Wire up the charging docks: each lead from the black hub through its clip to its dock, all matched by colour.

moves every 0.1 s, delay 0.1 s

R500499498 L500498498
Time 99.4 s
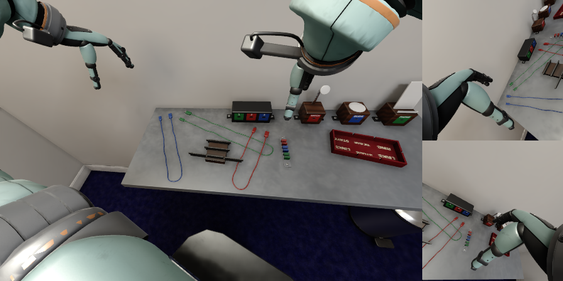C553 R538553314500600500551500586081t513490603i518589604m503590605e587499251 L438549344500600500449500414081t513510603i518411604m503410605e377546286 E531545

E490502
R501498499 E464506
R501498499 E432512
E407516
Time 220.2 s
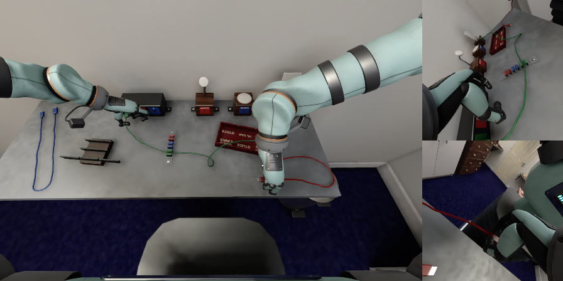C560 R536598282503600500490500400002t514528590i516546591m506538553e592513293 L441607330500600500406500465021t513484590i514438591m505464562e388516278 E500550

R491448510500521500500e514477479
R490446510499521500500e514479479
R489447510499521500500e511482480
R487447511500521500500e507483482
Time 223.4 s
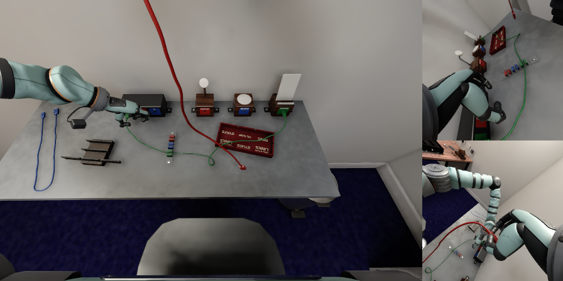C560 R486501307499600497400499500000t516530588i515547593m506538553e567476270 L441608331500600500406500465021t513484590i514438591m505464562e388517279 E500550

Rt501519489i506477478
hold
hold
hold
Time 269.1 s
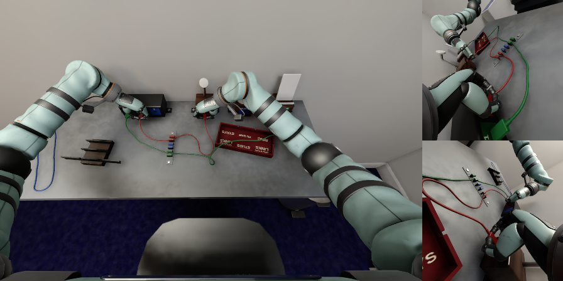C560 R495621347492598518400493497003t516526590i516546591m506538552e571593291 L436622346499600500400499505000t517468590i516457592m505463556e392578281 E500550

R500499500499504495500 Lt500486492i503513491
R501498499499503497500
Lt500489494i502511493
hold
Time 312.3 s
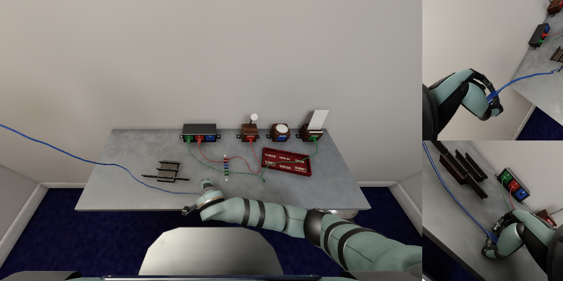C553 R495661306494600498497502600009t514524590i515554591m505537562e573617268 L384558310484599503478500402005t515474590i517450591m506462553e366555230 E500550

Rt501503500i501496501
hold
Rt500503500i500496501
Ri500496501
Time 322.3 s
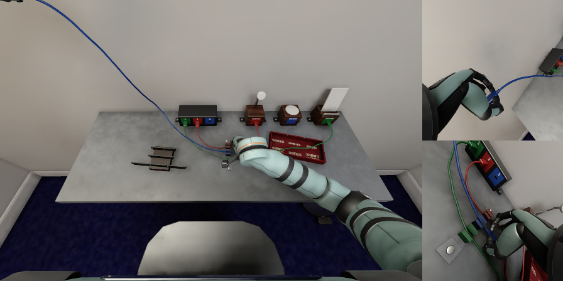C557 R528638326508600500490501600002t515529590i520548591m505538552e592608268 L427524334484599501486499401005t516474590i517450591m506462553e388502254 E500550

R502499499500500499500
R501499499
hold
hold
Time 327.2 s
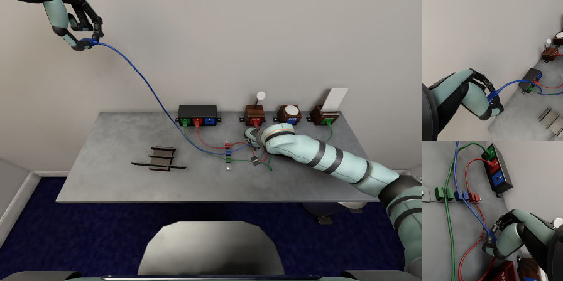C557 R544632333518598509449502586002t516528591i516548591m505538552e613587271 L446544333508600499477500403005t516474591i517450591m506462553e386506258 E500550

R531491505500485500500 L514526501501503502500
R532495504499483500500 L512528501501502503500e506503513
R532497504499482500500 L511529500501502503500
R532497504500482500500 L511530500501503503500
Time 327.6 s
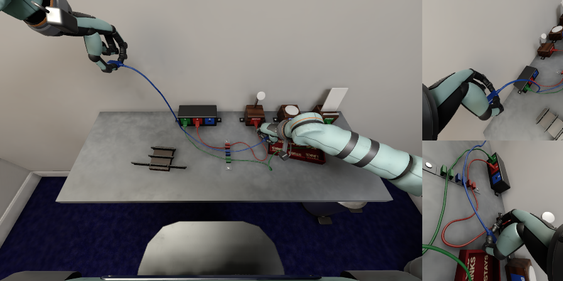C557 R557629336516598513430502571002t516528591i516548591m505538552e623574266 L452556334504600499473500404005t516474591i517450591m506462553e388507263 E500550

R531497504501482500500 L510528500501503502500
R528498504500483500500 L510525499501503501500
R524498505500483500500 L509522499500503501500
R520499505500483500500 L508520499500503500500t501490495i500508496
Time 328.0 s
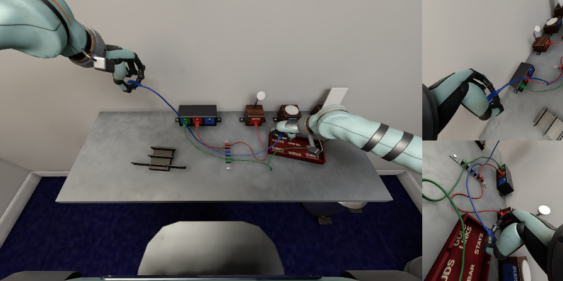C557 R570628338512598516414502550002t516528591i516548591m505538552e627566263 L457568334501600500469500405005t516474591i517450591m506462553e392507268 E500550

R518500505500484500500 L508518499e505506511
R516500505500485500500 L508516499500502500500
R514500505500484500500 L507515499500502500500
R514500505501484499500t500509495i501491495 L506515499500502500500
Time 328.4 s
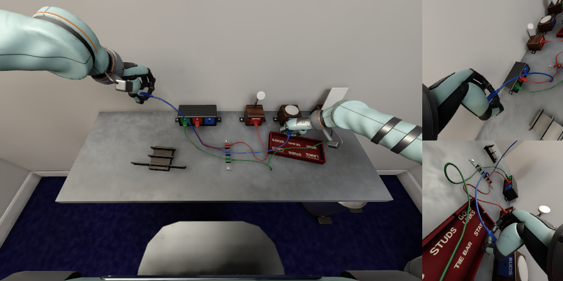C557 R578628341507598519404501529002t516528591i516548591m505538552e626567264 L460577334501600500466500406005t516473590i515450591m506462553e394509272 E500550

R514501505501484499500 L507514499500502500500
R513501506500485500500 L506512499500502500500
R511501508500486502500 L505511499
R508502511501489504500 L505510498501501499500
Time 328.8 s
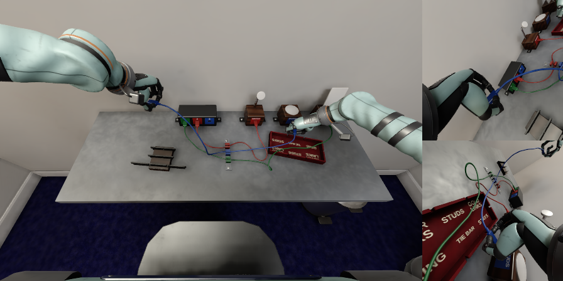C557 R583630344502598520400501505002t516528590i515548591m505538552e623571269 L463583334501600500463500407005t516473590i515450591m506462553e397510275 E500550

R504503513501492505500 L505509498501502499500e502510508
R501503514500493505500 L504509499e499513508
R500504513500494505500 L503508499500501500500e498516508
R499502507500497503500 L502504499e498511505
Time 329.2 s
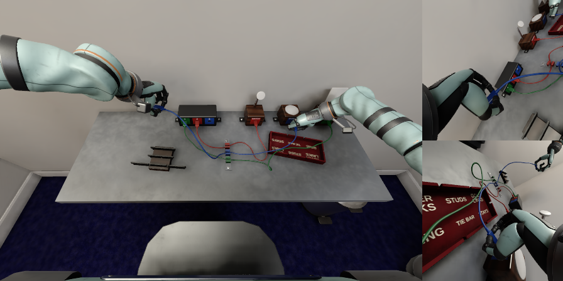C557 R585632350491597520401492492002t516528590i515548591m505538552e616575276 L466588334501600500461501408005t516473590i515450591m506462553e396515278 E500550

Lt500491496i502509495
hold
R500498498501500500500
hold
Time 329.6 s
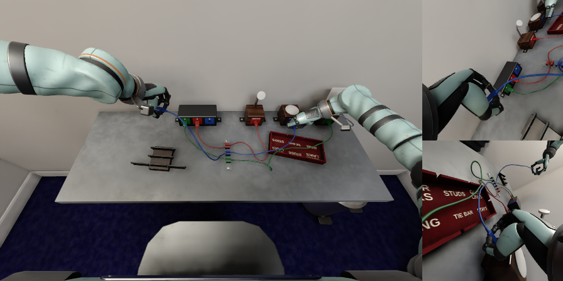C557 R585632351489597520401490490002t516528590i515548591m505538552e616575276 L466588334501600500461501408005t516473590i516450591m506462553e396515278 E500550

hold
R499498500
hold
L499499499
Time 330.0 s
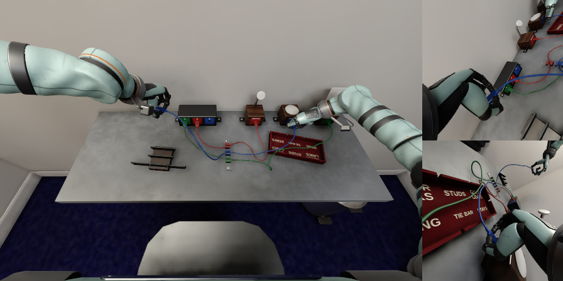C557 R585632351488597521401490490002t516528590i515548591m505538552e616575276 L466589334501600500461500408005t516473590i516450591m506462553e396515278 E500550

Rt499508496 L498499499
hold
hold
hold
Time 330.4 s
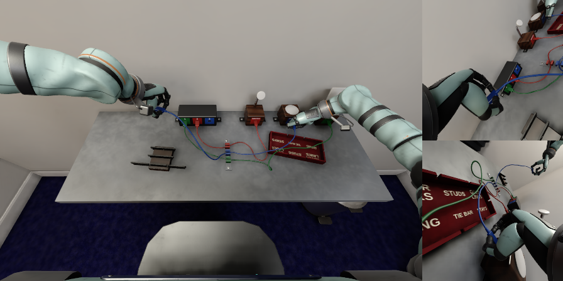C557 R585632351488597521401490490002t515528590i515548591m505538552e616575277 L466589334501600500461500408005t515473590i516450591m506462553e396516278 E500550

hold
hold
hold
hold
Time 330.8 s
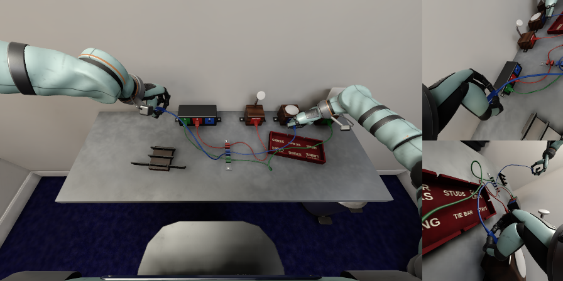C557 R585632351488597521401490490002t515528590i515548591m505538552e616575276 L466589334501600500461500408005t515473590i516450591m506462553e396516278 E500550

hold
R499498499 L498498499
R498498498 B500498500
R496498498 L497499498 B501497500
R496499498 L496499498i502510494 B501496500
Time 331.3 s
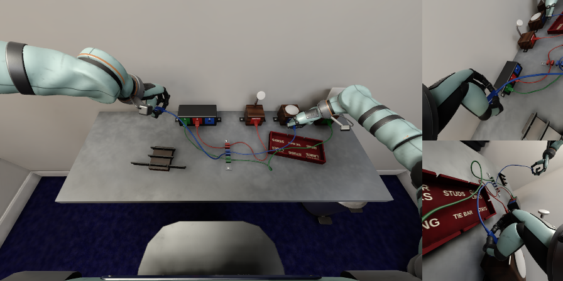C557 R584632351489597521401490490002t515528590i515548591m505538552e616575276 L465589334501600500461501408005t515473590i516450591m506462553e396516278 E500550

R495499499 L495499499 B501495500
R494498498 L495499498 B501494500
R493498498 L494498497 B501494500
R493499498 L492498497 B501493500
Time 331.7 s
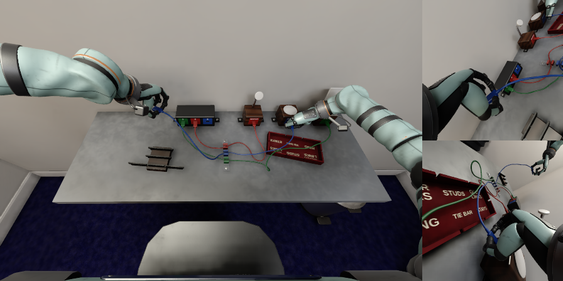C557 R582632351488597521401490490002t515528590i515548591m505538552e616576276 L463589334501600500461500408004t515473590i518450591m506462553e394516276 E500550

R492498497 L491499497 B501491500
R491498497 L491499498 B501490500
R491499498 L491498498 B501490500
R489499497 L490498497 B502490500
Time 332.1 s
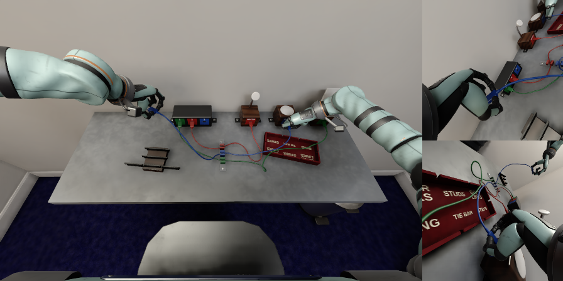C557 R578632350489597521401490490002t515528590i515548591m505538552e616576276 L459589333501600500461501408004t515473590i519450591m506462553e392516274 E500550

R488498497 L488499497 B502489500
R487498497e499498503 L487499497 B502488500
R487498497 L487499497 B502487500
R487498497 L487498497 B502486500
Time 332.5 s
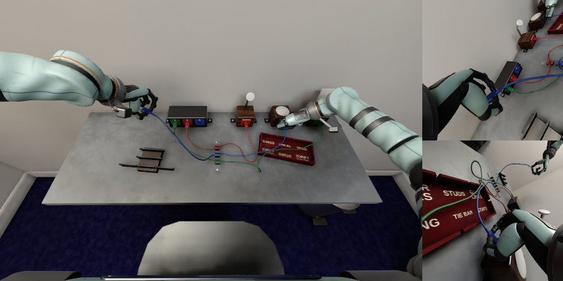C557 R573632349489597521401491490002t515528590i515548591m505538552e617576276 L454589332501600500461501408004t515473590i519450591m506462553e389516270 E500550

R487499497 L487499496 B502486501
R486498497 L486499496 B502486501
R485498497 L485498497t502492497i499510493 B503485500
R484498496 L484498497 B503484500
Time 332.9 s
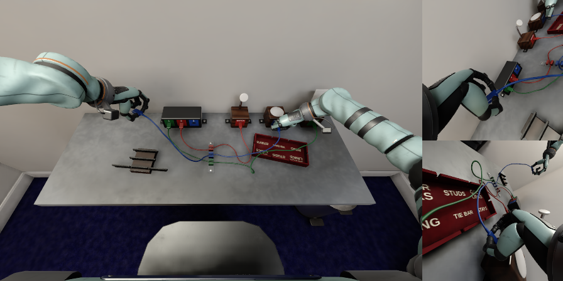C557 R567632349489597521401490490002t515528590i515548591m505538552e616577277 L448589331501600500461500408004t515473590i518450591m506462553e385517266 E500550

R485499496 L484499497e491506490 B503484500
R484499496 L485499497 B502484500
R484498496 L485498496 B502484500
R484497496 L484498496 B503483500
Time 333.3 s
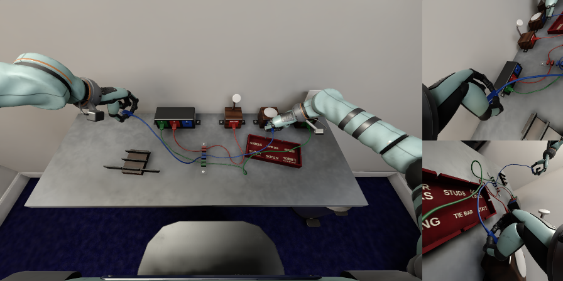C557 R560632347489597521401490490002t515528590i515548591m505538552e615577277 L441589330501600500461500408005t516474590i517450591m506462553e381519260 E500550

R484498496 L483498496 B503483500
R484499497 L484499497 B502483500
R484499497 L484499497 B502483500
R483499496 L484498496 B503483500
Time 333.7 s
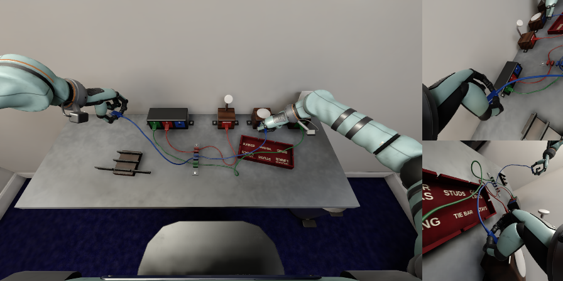C557 R553632346489597521401490490002t515528590i515548591m505538552e614578278 L434589329501600500461500408005t516474590i517450591m506462553e378520255 E500550

R483498496 L484498496 B503483500
R484498497 L484499497 B503484501
R485498497 L484499496 B503484501
R484499496 L484498496 B502484500
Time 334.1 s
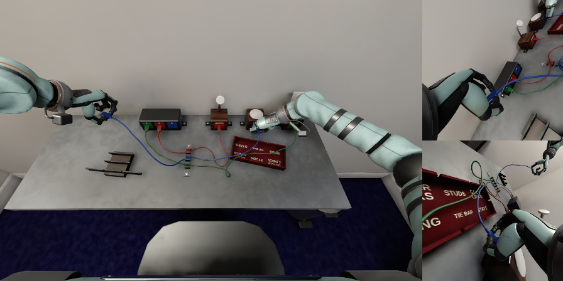C557 R546632345489597521401490490002t515528590i515548591m505538552e612579280 L427589328501600500461500408005t516474590i517450591m506462553e375521250 E500550

R484499496 L484498496 B502484500
R486498496 L486498496 B503484500
R486498497 L486498497 B503485500
R486499497e494499506 L486499498 B502485500
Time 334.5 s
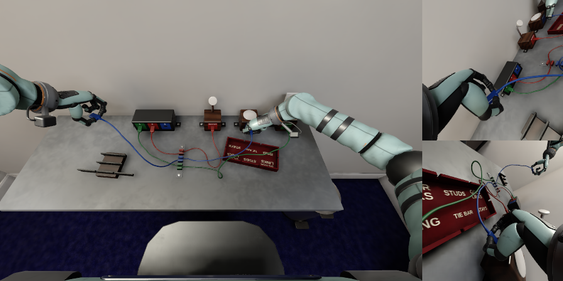C557 R539632344489597521401491490002t515528590i515548591m505538552e609580282 L420588327501600500461500408005t516474590i517450591m506462553e373522246 E500550

R486499497 L486499497 B502486500
R487498497 L487498496 B502486500
R488498497t500508497i502490494 L488498496 B502487500
R489498497 L489499497 B502488500
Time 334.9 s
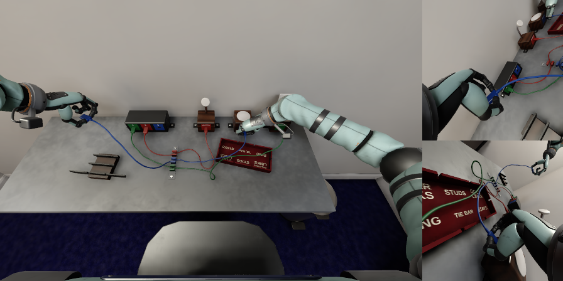C557 R533632343489597521401491490002t514528590i515548591m505538552e607580284 L414589326501600500461500408005t516474590i517450591m506462553e372524242 E500550

R489498497 L489499498 B502489500
R489498497 L489499498 B502489500
R490499497 L490498497 B502490500
R492499498 L492498497 B501491500
